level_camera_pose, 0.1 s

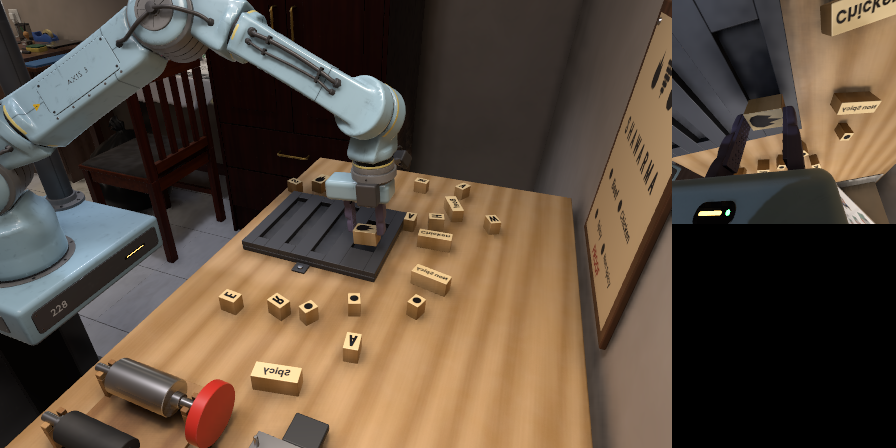R 65 389 603, 9 99 -4, 92 -10 -38, 39. Base. Camera 449, -1 54 84, 100 1 0
R516597401509599496592490462039 B500500500

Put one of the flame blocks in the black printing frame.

R515599401509599496592490462031
